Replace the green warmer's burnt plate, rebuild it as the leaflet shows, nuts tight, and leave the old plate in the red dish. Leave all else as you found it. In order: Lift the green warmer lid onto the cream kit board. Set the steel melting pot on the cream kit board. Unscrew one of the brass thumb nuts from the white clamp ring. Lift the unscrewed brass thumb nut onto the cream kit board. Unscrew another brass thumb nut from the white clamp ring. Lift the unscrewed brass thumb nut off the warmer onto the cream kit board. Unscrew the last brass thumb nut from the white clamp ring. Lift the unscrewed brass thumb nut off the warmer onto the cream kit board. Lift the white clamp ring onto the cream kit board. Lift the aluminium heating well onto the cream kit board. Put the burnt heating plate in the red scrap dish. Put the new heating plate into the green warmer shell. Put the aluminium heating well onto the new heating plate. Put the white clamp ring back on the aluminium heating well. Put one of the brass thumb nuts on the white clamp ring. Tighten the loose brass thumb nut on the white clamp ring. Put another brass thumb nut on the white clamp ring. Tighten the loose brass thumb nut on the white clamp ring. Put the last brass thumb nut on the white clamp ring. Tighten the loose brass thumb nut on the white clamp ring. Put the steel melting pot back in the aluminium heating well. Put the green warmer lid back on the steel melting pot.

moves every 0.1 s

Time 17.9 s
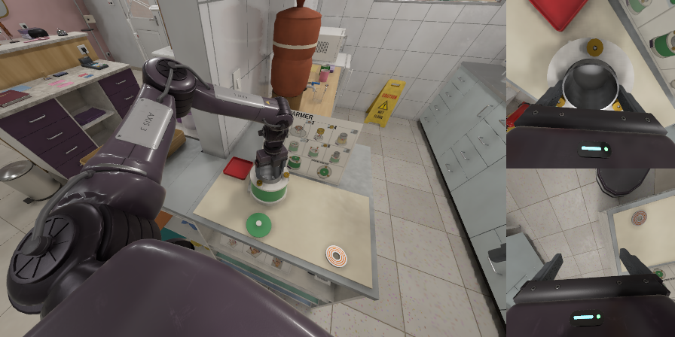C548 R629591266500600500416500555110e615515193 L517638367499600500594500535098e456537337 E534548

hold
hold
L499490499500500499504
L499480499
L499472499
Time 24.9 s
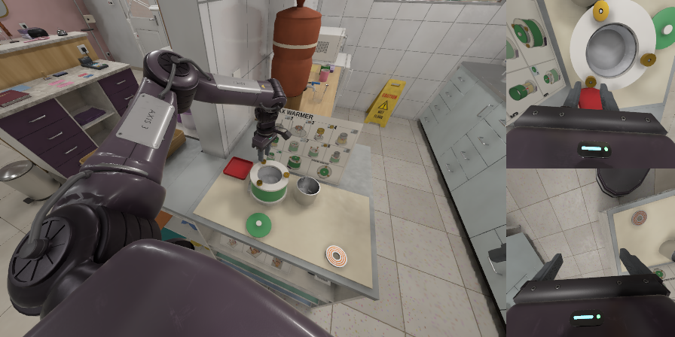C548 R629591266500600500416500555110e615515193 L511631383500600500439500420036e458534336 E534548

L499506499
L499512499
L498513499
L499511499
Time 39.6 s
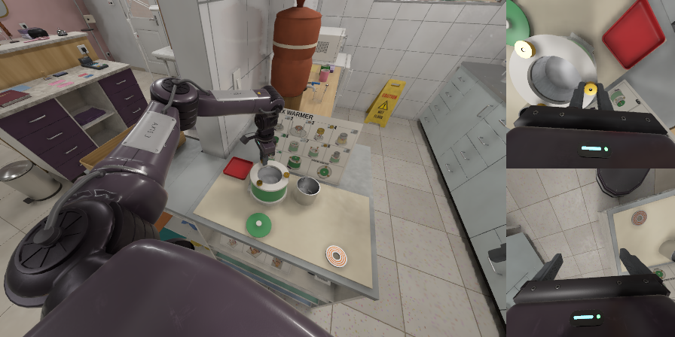C548 R629591266500600500416500555110e615515193 L511638383500600500457500590022e456546338 E534548

L499499499500441500500e505501500
L499499499500442500500e505501500
L499499499500446500510e505501500
L499499499500467500509
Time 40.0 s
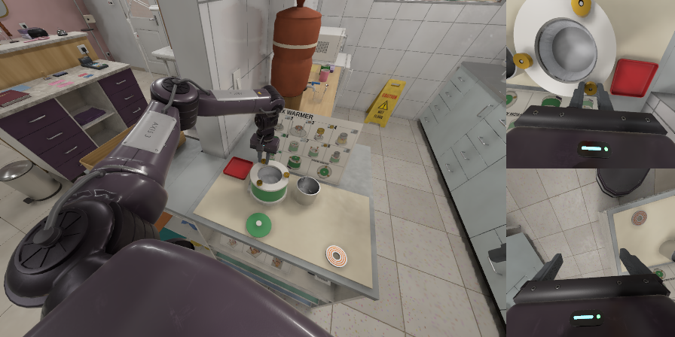C548 R629591266500600500416500555110e615514193 L511638383500600500403500525022e456546338 E534548

L499499499500493500500
L499499499500516500500
L499499499500532500500
L499499499500545500500e507492499
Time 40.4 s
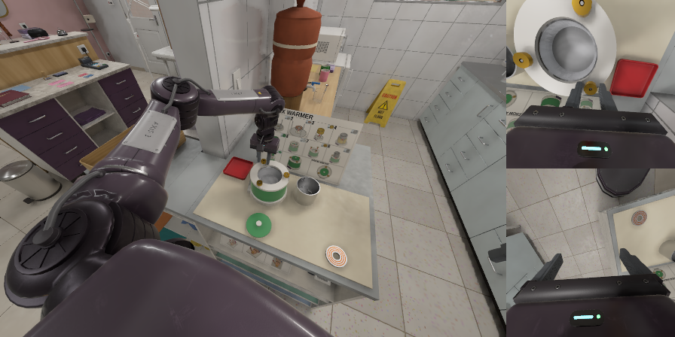C548 R629591266500600500416500555110e615515193 L511638383500600500409500540031e456545338 E534548

L499499499500554500500
L499499498500557500500
L499499498500558500500e508488498
L499499499500558500500e508493499
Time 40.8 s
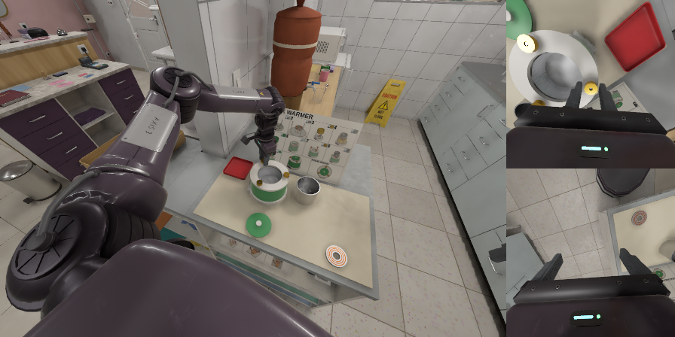C548 R629590266500600500416500555110e615514193 L511637383500600500471500596031e458540338 E534548

L499499499500558500500
L498500499500558500500e504502500
L499499499500558500500
L498500499500558500500e504502500
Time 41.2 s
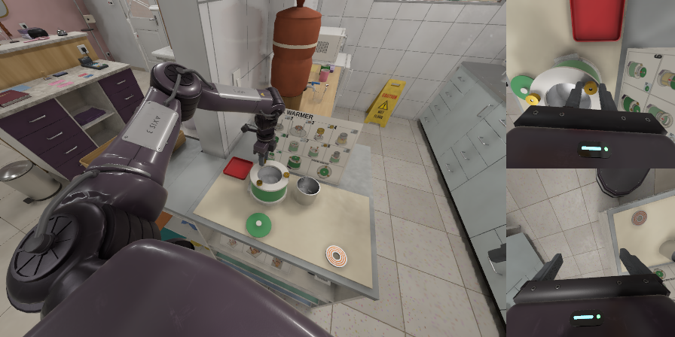C548 R629591266500600500416500555110e615515193 L511638383500600500556500583031e458539337 E534548

L499499499500558499500e502503500
L498499499500558500500e502503500
L499499499500558500500e504503500
L499499499500558500500e504502500
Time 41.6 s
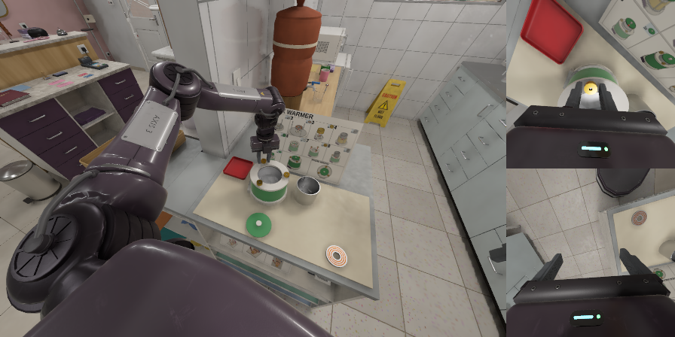C548 R629590266500600500416500555110e615514193 L511637383500600500600500508031e458539337 E534548

L499500499500558500500e504501500
L499499499500558500500e503501500
L499499499500559500500e502502500
L499500499500558500500e504502500
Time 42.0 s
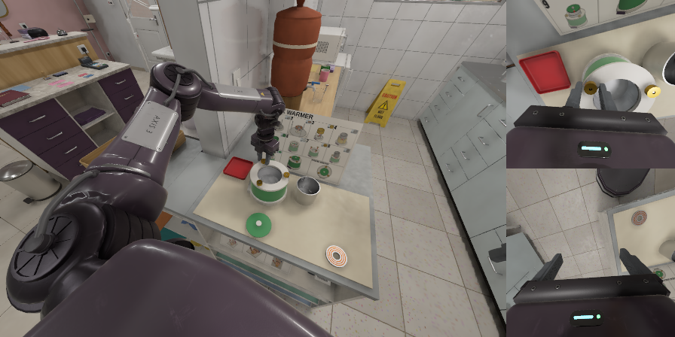C548 R629590266500600500416500555110e615514193 L511637383500600500568500427031e458539337 E534548

L499500499500558500500e504502500
L499499499500559500500e503502500
L499499499500554500485
L499499499500532500500
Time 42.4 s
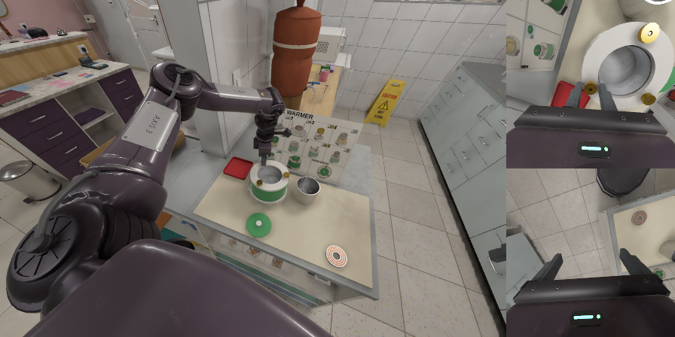C548 R629590266500600500416500555110e615514193 L511638383500600500488500401031e458539337 E534548

hold
hold
hold
hold
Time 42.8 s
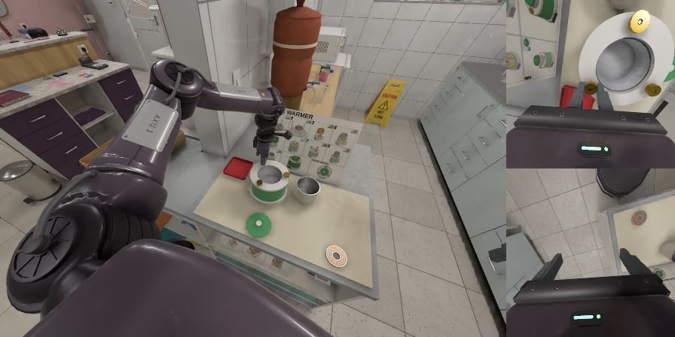C548 R629590266500600500416500555110e615514193 L511637383500600500480500402022e459538337 E534548

hold
hold
L499500499500484499500
L499500499500467499500
L499500499500454500500
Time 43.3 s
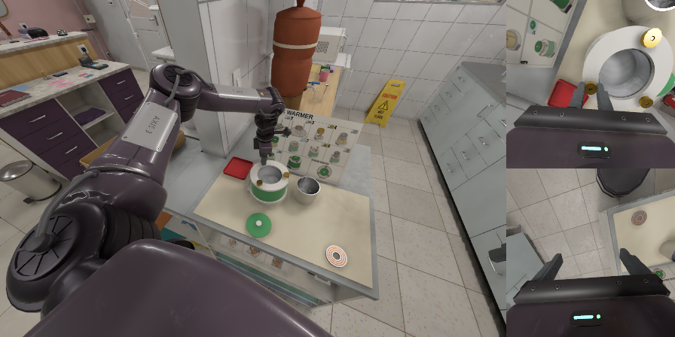C548 R629590266500600500416500555110e615514193 L511637384500600500513500401022e458540338 E534548

L499500499500446500500
L499499499500443500500
L499499499500442500500
L499499499500442500500e501509501
